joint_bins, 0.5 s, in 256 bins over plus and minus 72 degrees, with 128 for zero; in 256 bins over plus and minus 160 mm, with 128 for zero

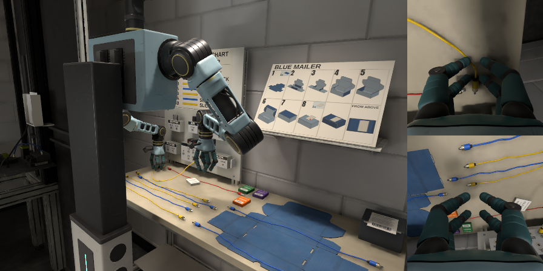R joints 24 30 -62 114 35 -97 -16, 331 -80 157, 0 0 -100, 15 99 0, 15, tips 19 -16 131, 19 15 131, -19 16 131, -19 -15 131. L joints 20 24 -11 53 27 -75 -109, 448 391 16, -5 1 -100, 21 98 -1, 15, tips 19 16 131, 19 -15 131, -19 -15 131, -19 16 131. Torso joints 935. Base. Camera -466 -743 520, 75 63 -21, 65 -76 2

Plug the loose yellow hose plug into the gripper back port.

128 128 128 128 128 128 128 33 128 128 128 128 128 128 128 128 128 128 128 128 129 128 128 126 128 128 127 16 128 125 127 128 132 127 128 131 128 128 124 127 128 128 128 128
